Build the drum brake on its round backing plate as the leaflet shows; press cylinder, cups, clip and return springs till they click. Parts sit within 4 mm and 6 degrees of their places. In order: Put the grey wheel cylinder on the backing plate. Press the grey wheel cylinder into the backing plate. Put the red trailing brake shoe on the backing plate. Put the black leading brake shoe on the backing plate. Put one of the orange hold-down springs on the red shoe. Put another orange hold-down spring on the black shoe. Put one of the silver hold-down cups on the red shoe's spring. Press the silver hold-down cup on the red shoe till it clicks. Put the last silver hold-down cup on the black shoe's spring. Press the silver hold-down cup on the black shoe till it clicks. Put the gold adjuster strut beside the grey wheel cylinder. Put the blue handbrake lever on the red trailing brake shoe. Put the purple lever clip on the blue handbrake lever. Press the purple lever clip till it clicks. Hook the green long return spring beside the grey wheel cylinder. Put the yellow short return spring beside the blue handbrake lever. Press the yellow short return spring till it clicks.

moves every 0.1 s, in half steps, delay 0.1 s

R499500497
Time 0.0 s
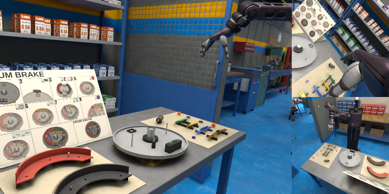C512 R571503487500600500410500544081t513490603i518589604m503590605r489590602l476588586e659458481

hold
Ri501500500r500491501l500498501
Rm501500500r500464495l502480506
Ri502500500m502500500r502446473l505455497
Rr502457456l506449473
Rl503468461
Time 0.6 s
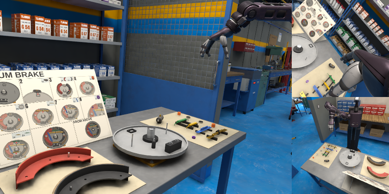C512 R571503487500600500410500544081t513490603i519589604m504590605r490553596l478565591e659458481

Rl502490471
Rl500500486
Rr500501496
Rl500501498 B503502501
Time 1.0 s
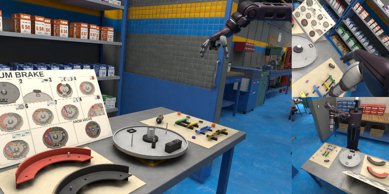C512 R571503487500600500410500544081t513489603i520589604m505590605r491533559l482532553e659458481

Rl500500499 B511507505
B522514510
B533522514
B542528518
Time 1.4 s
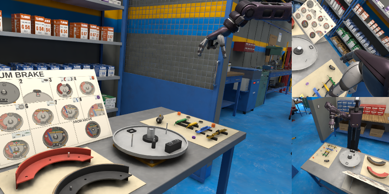C512 R565502485499600500409499542081t513489603i520589604m505590605r491534556l482533551e652458480

B549532521
B553535523
B554536524
B553535523
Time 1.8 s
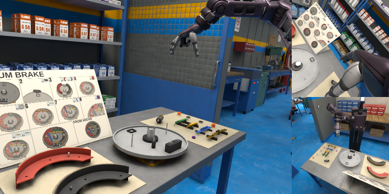C512 R534503477500600500407500537081t513489603i520589604m505590605r491534556l482532550e623458477

B550533522
B544529519
B536524516
B526517511
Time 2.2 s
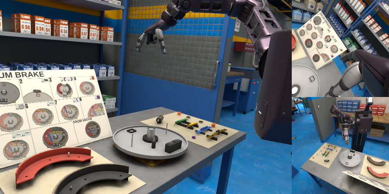C512 R502503466500600500405500531081t513489603i520589604m505590605r491534556l482532550e592458471

B515510506
hold
hold
hold
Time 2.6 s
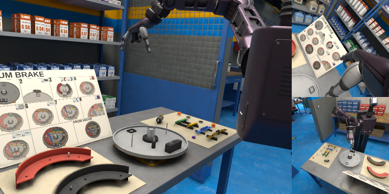C512 R492503461500600500404500529081t513489603i520589604m505590605r491534556l482532550e581458469

hold
hold
hold
hold
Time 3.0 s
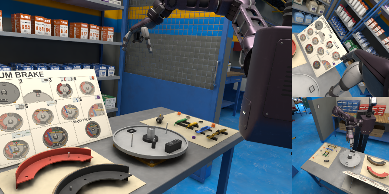C512 R493503461500600500404500529081t513489603i520589604m505590605r491534556l482532550e581458469

R503498499
hold
hold
hold
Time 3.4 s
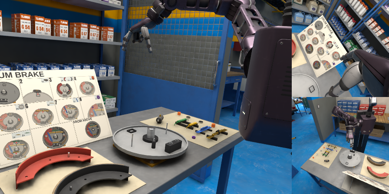C512 R493503462500600500404500529081t513489603i520589604m505590605r491534556l482532550e581458469

R500502506
R503512529496500498500e507514509
R509528564492498499500e514528519
R515546601489498500500e523542529
R526566633490498503500e527556535
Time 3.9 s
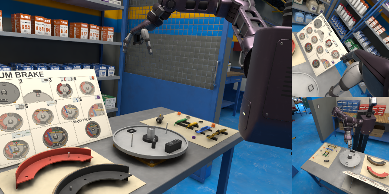C512 R493505468501600497404502528081t513489603i520589604m505590605r491534556l482532550e582461471

R540590657492500503500e531568534
R560610665496502505500e534576533
R576626663502504505500e536580530
R591632647507504503500e531576524
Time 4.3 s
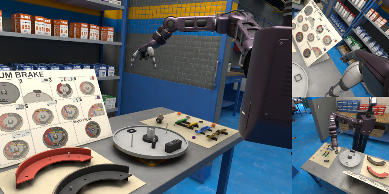C512 R501523498499600490404501528081t513489603i520589604m505590605r491534556l482532550e588474478

R596632625512506498500e527572518
R590614597515504495500e521560513
R572588566513504494500e517544507
R546552536509502495500e507528505
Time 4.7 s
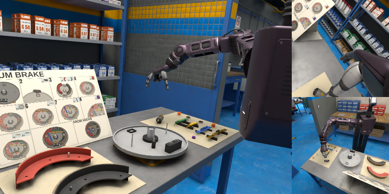C512 R520549525498600496405499531081t513489603i520589604m505590605r491534556l482532550e594489482

R519520512e502510501
hold
hold
hold
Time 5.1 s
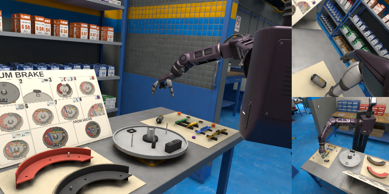C512 R526556530500600499405500531081t513489603i520589604m505590605r491534556l482532550e595492482

R501498498
R501510498t500511501i500486501m500488500
R499532497502500501500t500512501
R499558497t500514501i500488500m500488500
R500576496t500512500i500489500m500488500
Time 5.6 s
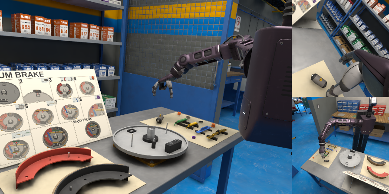C512 R525559530500600500405500531068t513498605i520577606m505580605r491534556l482532550e595494482

R502576496t500511500i500495500m500489500
R502558496t500505500i500495500m500495500
R501534498t500501500i500499500
Rt500510499i500494500m500495499r500500498l501500499
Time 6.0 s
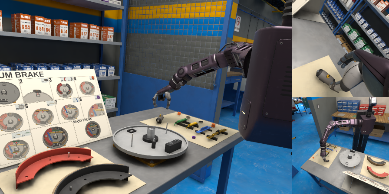C512 R525573530500600500405500531046t513510605i520569605m505568605r491534556l482532550e592500483

R502502496t500502500i500498500m500498500r500500499l501500500
Rt501512498i500493499m500493499r500500499l501500499
Rt500497500i500501500m500501500r500500501l500501500
Ri500502500
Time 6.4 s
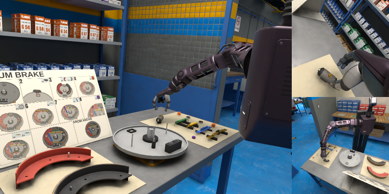C512 R525575530500600500405500531036t513516604i520564605m505565605r491534555l482532550e591501484

Rl500500501
R500496494
R500494494
Rt500499500
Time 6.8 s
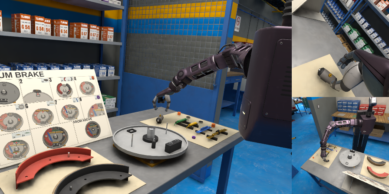C512 R525575530500600500405500531041t513513604i520566605m505567605r491534556l482533550e591501484

hold
hold
R499512493
R497528492
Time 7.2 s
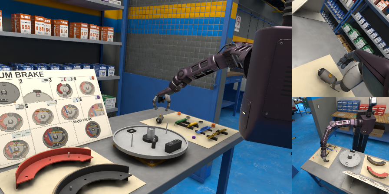C512 R525575530500600500405500531042t513512604i520566605m505567605r491534556l482533550e591500483

R496542494
R498550495e467512502
R502542494t500505500i500495500m500496500e465504501
R503522497e478498500
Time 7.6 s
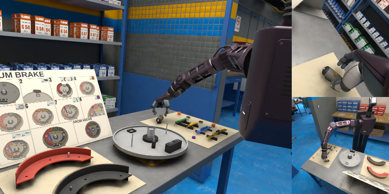C512 R525583529500600500405500531042t513512604i520566605m505567605r491534556l482533550e587502484

Rt500505500i500495500m500496500e489502500
Rt500504500i500495500m500496500
Rt500504500i500495500m500496500
Rt500504500i500495500m500496500
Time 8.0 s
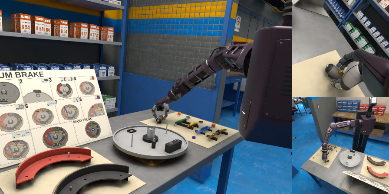C512 R525586529500600500405500531031t513517604i520560605m505562605r491534556l482533550e584502484

Rt500504500i500495500m500496500
Rt500504500i500499500m500496500
Rt500504500i500501500m500496500
Rt500491500i500510499m500509500
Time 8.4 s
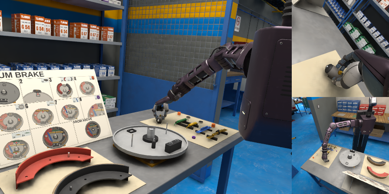C512 R525586529500600500405500531023t513521605i520556606m505557605r491534556l482533550e584502484

Rt500488500i500511499m500511500
Ri500507500m500511500
Rt500497500m500503500
Ri500499500
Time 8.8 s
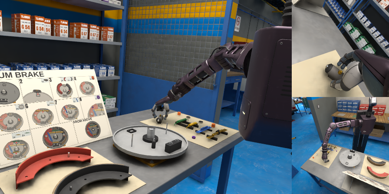C512 R525586529500600500405500531042t513512605i520566605m505567605r491534556l482533550e584502484

Rt500502500i500499500m500498500
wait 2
R500496496
Re504502500
Re507508499
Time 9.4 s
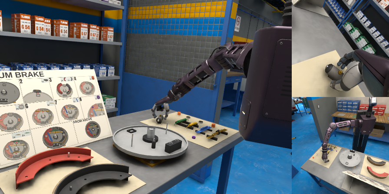C512 R525586529500600500405500531040t513513605i520566605m505566605r491534556l482533550e584502484

R501496498e507510499
Re510512497
Re510512497
Re510514497
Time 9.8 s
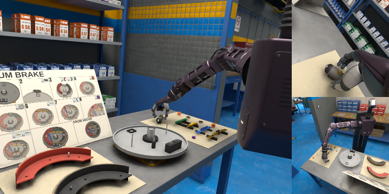C512 R525585529500600500405500532040t513513605i520566605m505566605r491534556l482533550e585503484

Re508512497
Re505512498
R500500496e503510497
Re503508499
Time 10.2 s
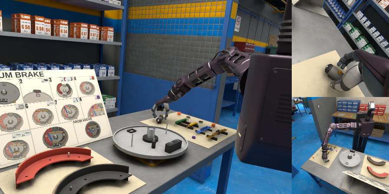C512 R525585529500600500405500532040t513513605i520566605m505566605r491534556l482533550e587506483

Re501506498
R501498498
hold
hold
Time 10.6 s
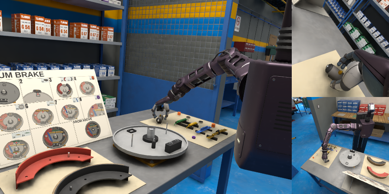C512 R525586529500600500405500531040t513513605i520566605m505566605r491534556l482533550e587506483

hold
R499504497500498500500t500499500i500501500m500501500
R499510497501496498500t500505500i500495500m500495500
R501514498e505524504
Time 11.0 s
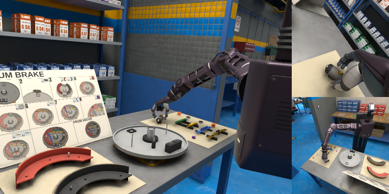C512 R525586529500600500405500531041t513513605i520566605m505566605r491534556l482533550e587507483

R503512499t500505500i500495500m500495500e509524504
R503506499t500505500i500495500m500495500
R501502498t500505500i500495500m500495500
R499500497t500505500i500495500m500495500
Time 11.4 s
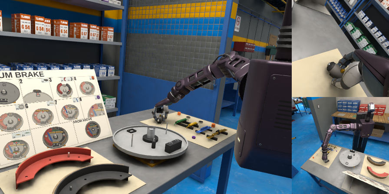C512 R525588529501600500405501530027t513519605i520559605m505559605r491534556l482533550e588510483

Rt500505500i500495500m500495500
Rt500503499i500499499m500499499
Rt501509498i499497499m500497499r500500498l500500499
Rt501514496i499494498m500495497l501500498
Rt501516495i499493498m500493497r500500497
Ri499492498m500492497l501500498
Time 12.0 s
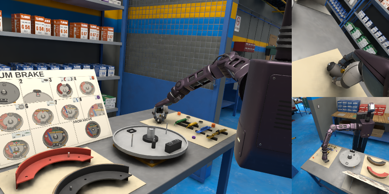C512 R525589529501600500405501530021t513523604i520556605m505556605r491534554l482533549e588510483

Rr500500498l501500498
Rt501514496r500500498l500500498
R502490496r500500498l500500498
R502478496e514496497
R500458496r500500498l500500498e522496498
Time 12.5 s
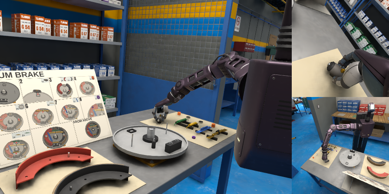C512 R525588529501600501405501530020t513523604i520556605m506556605r492534551l482533546e588510483

R500440496
R500424496
R500414496m499493498r500501498l500501499
R502430496
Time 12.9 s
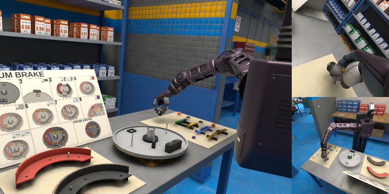C512 R525576529500600501405500530020t513523604i520556605m506556605r492534550l482533545e592506482

R502462496500500500500
hold
Rr500501499l500501499
hold
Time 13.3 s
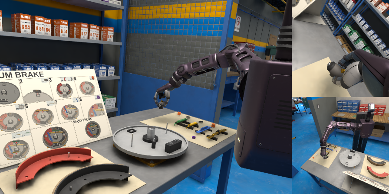C512 R525569529500600501405500530020t513523604i520556605m505556605r492535548l482534544e593501481

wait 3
R502498496
R505498493
R506496490500502500500
R508498486e516502498
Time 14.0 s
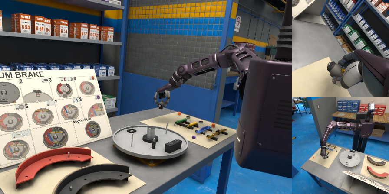C512 R525569529500600501405500530020t513523604i520556605m505556605r492535547l482535543e593501481

R509498482500502500500e522508498
R512502477500504500500e526502495
R513502468e526496493
R510504459500506500500e531498493
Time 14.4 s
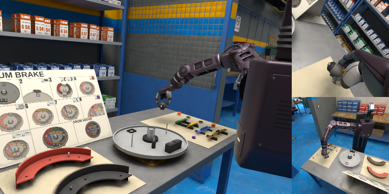C512 R527570526500600501405500532020t513523604i520556605m505556605r492535547l482535543e597501480

R507506451500506500500e533506494
R500506448500506500500e532516496
R491504449498506499500e529530499
R483500452498506499500e521538502
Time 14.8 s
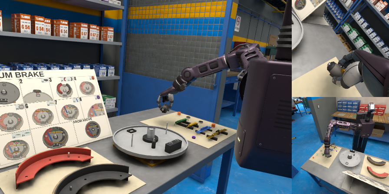C512 R529571517500600501406500535020t513523604i520556605m505556605r492535547l482535543e604501479

R477496456500506500500e514542503
R470490462500506500500e507542505
R467486465500506500500e497544507
R465482469500506500500e490542509
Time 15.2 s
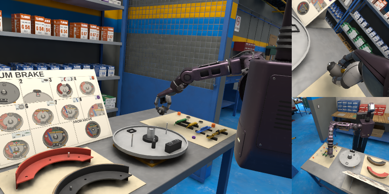C512 R524571508500600500408500540020t513523604i520556605m505556605r492535547l482535543e607508479

R464476472500506500500e483538510
R463470474500506500500e479528509
R464468477500506500500e475520509
R467468480500506500500e475516507
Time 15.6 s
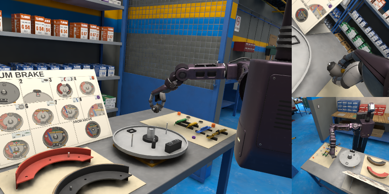C512 R517567503500600500410500544020t513523604i520556605m505556605r492535547l482535543e604516481

R471468486500506500500
R475468488500506500500
R480472490500506500500
R486478492
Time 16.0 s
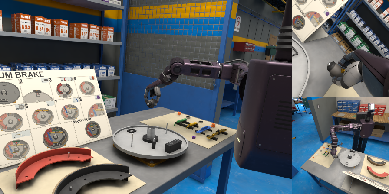C512 R511561500501600500412501547020t513523604i520556605m505556605r492535547l482535543e599519482

R491486494
R495492496
hold
hold
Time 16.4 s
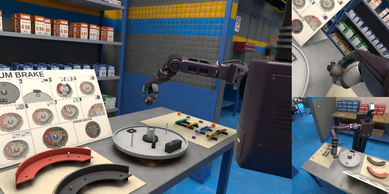C512 R509558499500600500413500549020t513523604i520556605m505556605r492535547l482535543e596520483

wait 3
R501498498
hold
hold
R498500495502502501500
R487502473502504501500
R472506446500508500500
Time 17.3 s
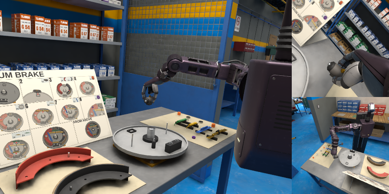C512 R509558499500600500413500550020t513523604i520556605m505556605r492535547l482535543e596520483

R457510420500514500500
R448514405501518498500
R451518409501518498500
R457520420500516500500e434516499
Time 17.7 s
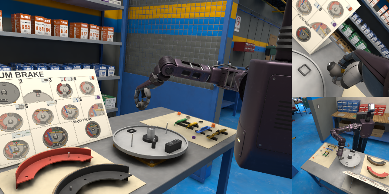C512 R500561483501600500419500558020t513523604i520556605m505556605r492535547l482535543e587525484

R465526432500514500500e438482499
R475548449500512500500e453478498
R484568470500508500500e469498496
R495566485500504500500t500514496r500501499e486512497
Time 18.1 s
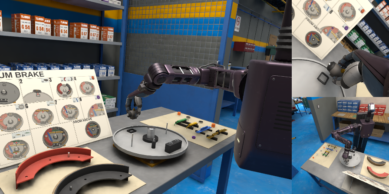C512 R493569471501600501425500566020t513523604i520556605m505556605r492535547l482535543e574524483

R500546496e496512498
R501522498e500508500
Re502502501
hold
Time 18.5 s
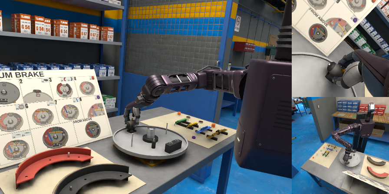C512 R493578470501600501425500566020t512523604i520556605m505556605r492536547l482535543e572527483

hold
hold
R502498496500502500500
R502502494
R502504496502502501500
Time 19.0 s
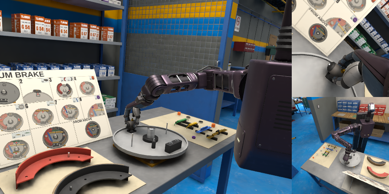C512 R493578470501600500426500567020t512523604i520556605m505556605r492536547l482535543e572527483

R501506498
R501508498
R501506498
R501502498
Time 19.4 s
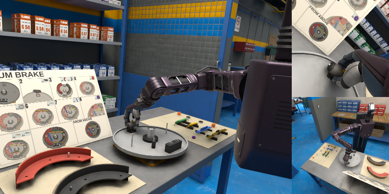C512 R493580470500600501426500567020t512523604i520555605m505556605r492536547l482535543e571527483

R501500498
hold
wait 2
Rt501507498i500496499m500496498
Rt500501500i500499500m500499500
